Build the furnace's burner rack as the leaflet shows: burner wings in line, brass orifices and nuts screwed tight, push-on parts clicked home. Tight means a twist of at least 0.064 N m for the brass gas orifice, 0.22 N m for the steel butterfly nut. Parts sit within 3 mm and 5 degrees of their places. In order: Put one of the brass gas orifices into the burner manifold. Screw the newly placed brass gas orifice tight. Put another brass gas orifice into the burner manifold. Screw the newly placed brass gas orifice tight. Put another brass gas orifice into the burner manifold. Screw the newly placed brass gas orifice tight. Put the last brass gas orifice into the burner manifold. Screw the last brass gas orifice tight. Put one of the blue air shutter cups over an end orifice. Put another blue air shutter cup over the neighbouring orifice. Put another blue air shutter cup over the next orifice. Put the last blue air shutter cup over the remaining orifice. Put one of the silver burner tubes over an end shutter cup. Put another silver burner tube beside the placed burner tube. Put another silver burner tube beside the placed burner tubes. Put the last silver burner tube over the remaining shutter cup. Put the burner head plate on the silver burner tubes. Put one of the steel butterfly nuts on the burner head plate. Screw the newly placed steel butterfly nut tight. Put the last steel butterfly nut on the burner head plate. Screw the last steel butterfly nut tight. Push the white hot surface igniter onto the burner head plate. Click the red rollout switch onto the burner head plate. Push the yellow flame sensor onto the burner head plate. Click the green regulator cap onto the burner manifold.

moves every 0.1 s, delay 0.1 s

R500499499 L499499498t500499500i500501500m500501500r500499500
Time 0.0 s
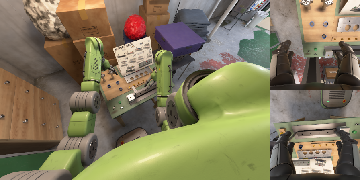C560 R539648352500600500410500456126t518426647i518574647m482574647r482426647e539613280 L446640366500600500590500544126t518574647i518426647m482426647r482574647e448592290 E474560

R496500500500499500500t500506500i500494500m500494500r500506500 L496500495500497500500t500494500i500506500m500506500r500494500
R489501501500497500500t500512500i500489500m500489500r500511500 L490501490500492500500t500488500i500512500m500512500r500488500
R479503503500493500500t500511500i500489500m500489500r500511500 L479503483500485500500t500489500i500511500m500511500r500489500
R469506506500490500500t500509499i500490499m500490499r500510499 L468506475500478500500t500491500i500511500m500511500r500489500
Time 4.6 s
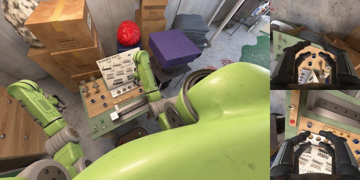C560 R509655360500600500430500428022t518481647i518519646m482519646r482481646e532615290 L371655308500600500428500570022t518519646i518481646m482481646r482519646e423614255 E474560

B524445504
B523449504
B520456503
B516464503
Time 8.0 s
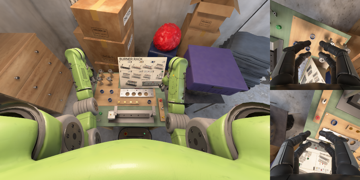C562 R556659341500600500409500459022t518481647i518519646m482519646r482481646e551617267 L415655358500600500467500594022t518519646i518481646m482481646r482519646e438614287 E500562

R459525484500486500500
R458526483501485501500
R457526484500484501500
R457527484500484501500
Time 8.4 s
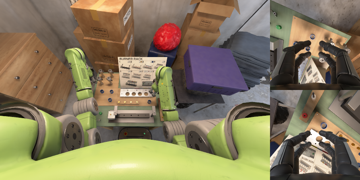C562 R537670335501600500421500439022t518481647i518519646m482519646r482481646e548623260 L415654358500600500467500594022t518519646i518481646m482481646r482519646e439614288 E500562

R457526484500485501500
R458526483500485501500
R460525484500485501500
R463523486501487501500
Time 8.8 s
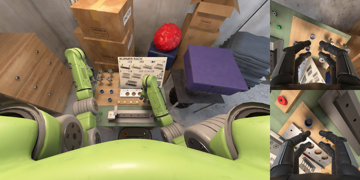C562 R519682328501600500437500422022t518481647i518519646m482519646r482481646e547628257 L415654358500600500467500594022t518519646i518481646m482481646r482519646e439614288 E500562

R472517489501490501500
R481511492500493501500
R489506495500496501500
R494503498500498501500
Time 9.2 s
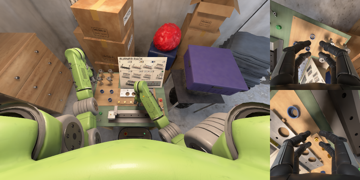C562 R509688325501600500446501416022t518481647i518519646m482519646r482481646e546630257 L415654358500600500467500594022t518519646i518481646m482481646r482519646e439614288 E500562

R498501499500499501500
hold
hold
R501500499
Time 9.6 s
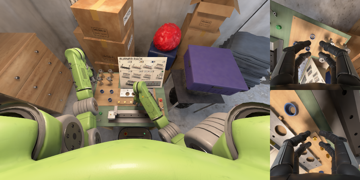C562 R508688325500600500447500415022t518481647i518519646m482519646r482481646e546630257 L415654358500600500467500594022t518519646i518481646m482481646r482519646e439614288 E500562

hold
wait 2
R501505500500498500500
R501511500500497500500
R501513499
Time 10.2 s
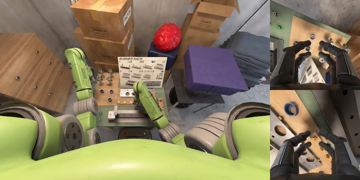C562 R509690325500600500449500414022t518481647i518519646m482519646r482481646e546631257 L415654358500600500467500594022t518519646i518481646m482481646r482519646e439614288 E500562

R501512499
R501509499
R500506499
hold
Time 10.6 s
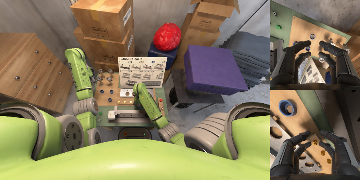C562 R509695325500600500449500414022t518481647i518519646m482519646r482481646e546632257 L415654358500600500467500594022t518519646i518481646m482481646r482519646e439614288 E500562

R501500499
hold
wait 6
R501501499t500506500i500495500m500495500r500505500
hold
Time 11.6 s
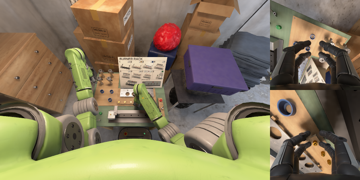C562 R509695325500600500449500414020t518482647i518518647m482518646r482482646e546632257 L415654358500600500467500594022t518519646i518481646m482481646r482519646e439614288 E500562

Ri500495500
Rt500503499i500497499m500497499r500503499
Rt500506497i500492497m500492497r500508497
R501500499t500508497i500489496m500489496r500511496
R501492499t500507497i500490496m500488496r500511496
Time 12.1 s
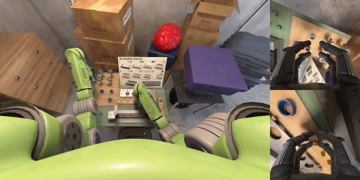C562 R509695325500600500449500414004t518491645i518510645m482513646r482487646e546632257 L415654358500600500467500594022t518519646i518481646m482481646r482519646e439614288 E500562

R499483498500499500500m500489496
R493472492500494500500t500494502i500506503m500500501r500500501
R486465484500489500500
R477470474500482500500t500495502m500500501r500501501
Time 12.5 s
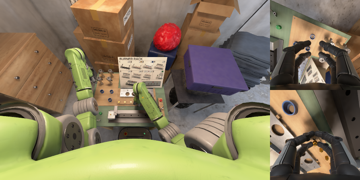C562 R507686322500600500455500411002t518491645i518508645m482514646r482486646e546629256 L415654358500600500467500594022t518519646i518481646m482481646r482519646e439614288 E500562

R469480466500477500500i500503501
R465488463499475500500m500498500
R465494462499474500500
R467501465499475500500
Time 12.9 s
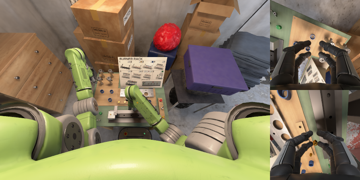C562 R493678309500600501487501401009t518487646i518512647m482514647r482486647e546627254 L415654358500600500467500594022t518519646i518481646m482481646r482519646e439614288 E500562

R471507468499478500500r500502499
R481511478499485501500m500497499r500503499
R491513489499492501500
R497511495
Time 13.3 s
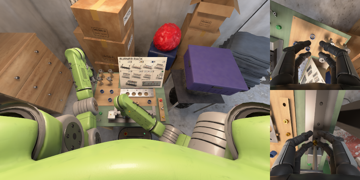C562 R483682298501600500515500401010t518487646i518513647m482514647r482486647e545628254 L415654358500600500467500594022t518519646i518481646m482481646r482519646e439614288 E500562

R500507498500499501500
Rr500503499
Rm500496498
R500500499
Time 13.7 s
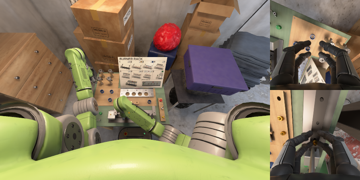C562 R482684297500600500517500401010t518487646i518513647m482514647r482486647e545629253 L415654358500600500467500594022t518519646i518481646m482481646r482519646e439614288 E500562

hold
Rr500504498
hold
hold
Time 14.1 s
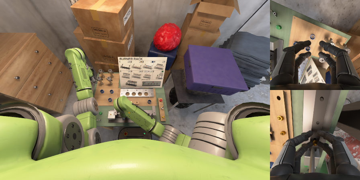C562 R482685297500600500517500401010t518487646i518513647m482513647r482487647e545629254 L415654358500600500467500594022t518519646i518481646m482481646r482519646e439614288 E500562

hold
hold
R501500499m500496499r500504499
R501503499
R501504499
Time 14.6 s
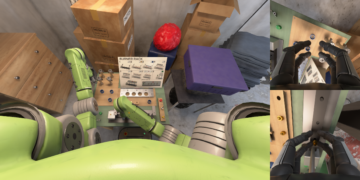C562 R482685297500600500517500401010t518487646i518513647m482513647r482487647e545629254 L415654358500600500467500594022t518519646i518481646m482481646r482519646e439614288 E500562

R501504500m500495498
R501504500
R501504499r500505498
R501503499
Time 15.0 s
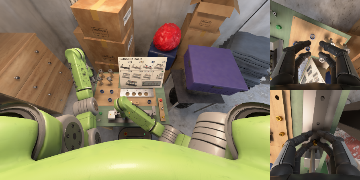C562 R482687297500600500517500401010t518487646i518513647m482513647r482486647e545630253 L415654358500600500467500594022t518519646i518481646m482481646r482519646e439614288 E500562

R501503499
R501503499
hold
R501501499
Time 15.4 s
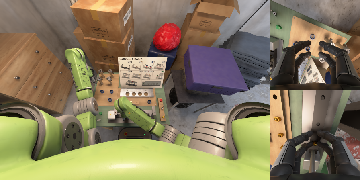C562 R482688297500600500517500401010t518487646i518513647m482513647r482487647e545630253 L415654358500600500467500594022t518519646i518481646m482481646r482519646e439614288 E500562

R501502499
Rr500506498
hold
hold
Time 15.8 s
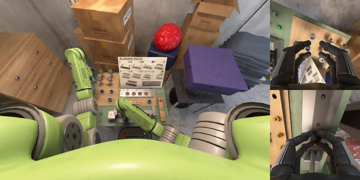C562 R482689297500600500517500401010t518487646i518513647m482513646r482487646e545630253 L415654358500600500467500594022t518519646i518481646m482481646r482519646e439614288 E500562

Rt500510498i500490497m500485494r500515494
hold
Rt500508498i500492497m500486494r500514494
hold
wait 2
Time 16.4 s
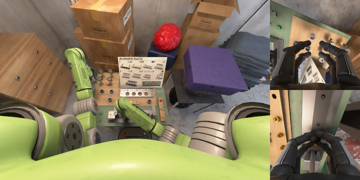C562 R482689297500600500517500401000t518495645i518507645m482512646r482487646e546630253 L415654358500600500467500594022t518519646i518481646m482481646r482519646e439614288 E500562

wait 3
R501500495500523500500
R500500492500546500500
R499500491500553500500
R497500492500553500500
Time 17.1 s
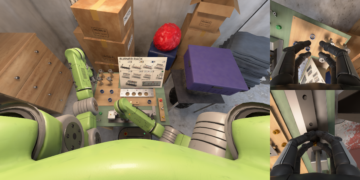C562 R482689295500600500463500407000t518495645i518507645m482512646r482487646e546632253 L415654358500600500467500594022t518519646i518481646m482481646r482519646e439614288 E500562

R496500493500553500500
R495499494500550500500
R497499496500531500500
hold
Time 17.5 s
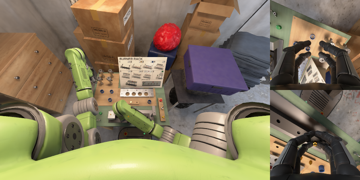C562 R480689293500600500414500450000t518495645i518507645m482512646r482487646e546635253 L415654358500600500467500594022t518519646i518481646m482481646r482519646e439614288 E500562

hold
R501500499500500500500
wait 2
R501499499500499500500t500502499i500496499m500490496r500511496
R501498500500495500500t500501500i500499500m500496499r500504499
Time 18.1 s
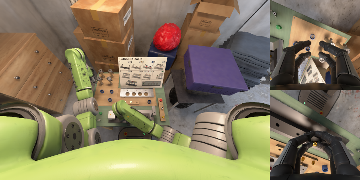C562 R480689293500600500413500451000t518495645i518507645m482512646r482487646e546635253 L415654358500600500467500594022t518519646i518481646m482481646r482519646e439614288 E500562

R504497501500476500500t500499500i500501500m500501500r500499500
R506496504500457500500t500499500i500501500m500501500e502491499 Le500501501
R505496505500449500500t500498500i500502500m500501500r500498500
R504498506500447500500t500497500i500503500m500502500
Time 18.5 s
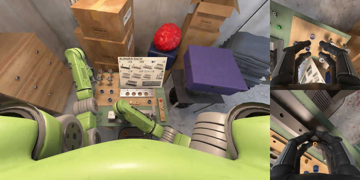C562 R481689294500600500443500418000t518493646i518509646m482515647r482485647e546633253 L415655358500600500467500594022t518519646i518481646m482481646r482519646e439615288 E500562

R503500507500447500500t500492500i500506500m500505499r500495499
R501499508500446500500t500491501i500507501m500506500r500494500
R500500507500447500500t500493501i500506501m500503500r500496500
R498500507500447500500t500496500i500504500m500500501r500499500
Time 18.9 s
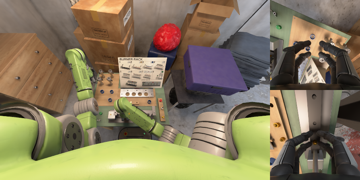C562 R482689297500600500521500402014t518485646i518515646m482519646r482480646e545630254 L415656358500600500467500594022t518519646i518481646m482481646r482519646e439615288 E500562

R497499506500447501500t500498500i500503500m500499500r500502500
R496500505500450501500
R497502502501466500500
R499503500501485500500
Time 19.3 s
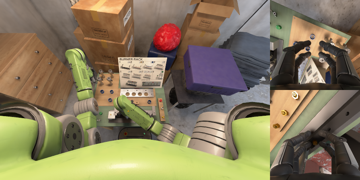C562 R480689300500600500582500442020t518482646i518518646m482518646r482481646e543628255 L415655358500600500467500594022t518519646i518481646m482481646r482519646e439615288 E500562

R500502500500495501500
hold
hold
hold
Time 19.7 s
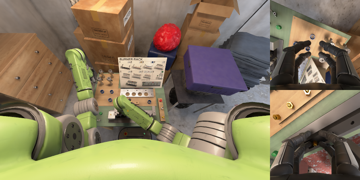C562 R480690300500600500586500449020t518482646i518518646m482518646r482482646e543629256 L415656358500600500467500594022t518519646i518481646m482481646r482519646e439615288 E500562

Rt500516498i500489499m500487496r500513496
Ri500489498m500486494r500514494
Rt500512498i500489498m500486495r500514495
Ri500492498m500486494r500514494
Ri500493498m500486494r500514494
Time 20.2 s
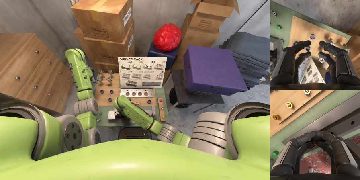C562 R480690300500600500586500449000t518496645i518509645m482513645r482487645e543629255 L415656358500600500467500594022t518519646i518481646m482481646r482519646e439615288 E500562

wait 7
R500498499
hold
hold
R503499497500523500500
R506499494500547500500
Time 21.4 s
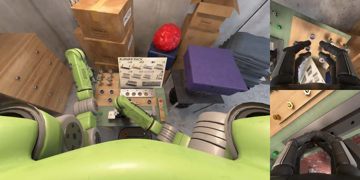C562 R480690300500600500578500438000t518495645i518508645m482513645r482488645e543629255 L415655358500600500467500594022t518519646i518481646m482481646r482519646e439615288 E500562

R506499492500555500500
R504499491500555500500
R502499491500555500500
R501499490500555500500e502502498 Le500501501
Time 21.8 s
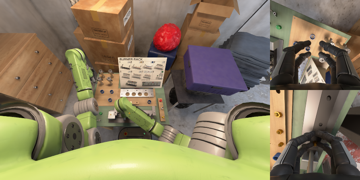C562 R482690297500600500506500400000t518495645i518508645m482513645r482488645e546632253 L415655358500600500467500594022t518519646i518481646m482481646r482519646e439615288 E500562

R499499491500555500500
R497499491500554500500
R495499492500555500500
R495499494499551500500
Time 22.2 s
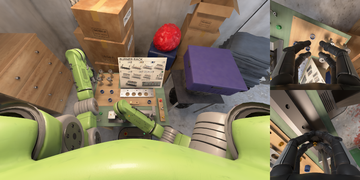C562 R481690293500600501430501428000t518495645i518508645m482512645r482487645e546634253 L415656358500600500467500594022t518519646i518481646m482481646r482519646e439615288 E500562

R497499496500532501500
R499499498500511501500
hold
hold
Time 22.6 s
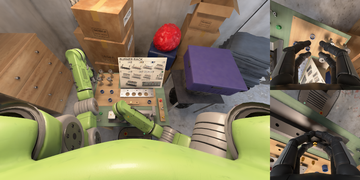C562 R480690292500600500413500451000t518495645i518508645m482512645r482487645e546635253 L415656358500600500467500594022t518519646i518481646m482481646r482519646e439615288 E500562

R501498499500499500500t500501499i500497499m500493497r500507497
R501497500500494500500t500501500i500499500m500499500r500500501
R503496501501476500500t500499500i500501500m500501500r500499500
R506495504501457500500t500498500i500502500m500501500r500499500
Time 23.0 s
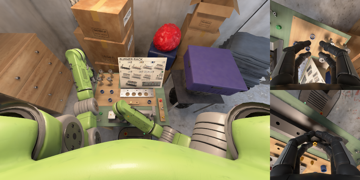C562 R480689293500600500422500437000t518494646i518509646m482513645r482485646e546634253 L415656358500600500467500594022t518519646i518481646m482481646r482519646e439615288 E500562

R506497505500449500500t500497500i500502500m500502500r500499499
R505499506500447500500t500497500i500503500m500503500r500498500
R503500507500447500500t500490501i500507501m500507501r500494501
R501500507500447500500i500507501
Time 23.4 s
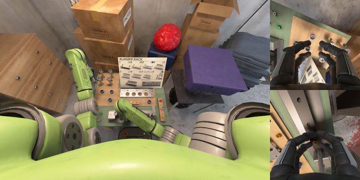C562 R482689296500600500490500400007t518489646i518512646m482516645r482483646e546632253 L415656358500600500467500594022t518519646i518481646m482481646r482519646e439615288 E500562

R499500507500447500500t500493501i500506501m500503501r500497501
R498500507501447500500m500500501r500501500
R497499506501447500500
R496499505500450500500t500499500r500501500
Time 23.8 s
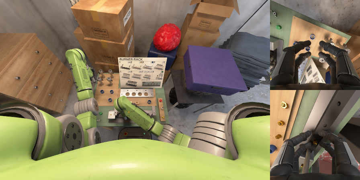C562 R481689299500600500565500424020t518482647i518518647m482519647r482481646e544630255 L415656358500600500467500594022t518519646i518481646m482481646r482519646e439615288 E500562

R497502502500466500500m500499500
R499504501500484501500
hold
R501500499501499500500
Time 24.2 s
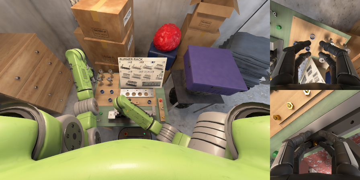C562 R480690300500600500586500449021t518482647i518518647m482519647r482481646e543629256 L415656358500600500467500594022t518519646i518481646m482481646r482519646e439615288 E500562

hold
hold
Rt500509500i500492500m500492500r500508501
Rt500516497i500488497m500485494r500514495
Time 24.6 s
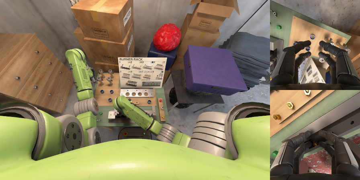C562 R480690300500600500586500449017t518484647i518517647m482517647r482483647e543629255 L415656358500600500467500594022t518519646i518481646m482481646r482519646e439615288 E500562

Ri500488496m500485494r500515494
Ri500491497m500486494r500515494
Ri500494498m500486493r500514493
hold
hold
Rm500486494r500514494
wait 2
R503498497500523500500
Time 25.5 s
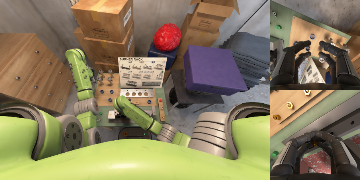C562 R480690300500600500586500449000t518495645i518507645m482512645r482487645e543629255 L415656358500600500467500594022t518519646i518481646m482481646r482519646e439615288 E500562

R506499494500547501500
R506499493500555501500
R504499492500555500500
R502499491500555500500
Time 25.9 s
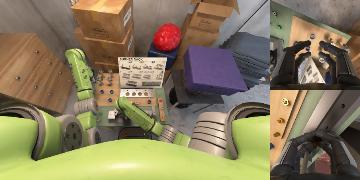C562 R482690298500600501537501407000t518495645i518507645m482513645r482488645e545632254 L415656358500600500467500594022t518519646i518481646m482481646r482519646e439615288 E500562

R501499491499555500500
R499499491499555500500
R497499491500555500500
R496499492500555500500
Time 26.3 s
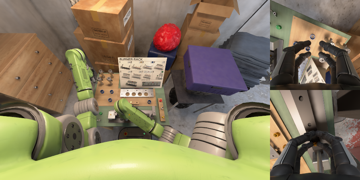C562 R481690294500600500456500410000t518495645i518507645m482513645r482488645e546635253 L415656358500600500467500594022t518519646i518481646m482481646r482519646e439615288 E500562

R495499494500551501500
R497499496500532501500
R499499498500511500500
hold
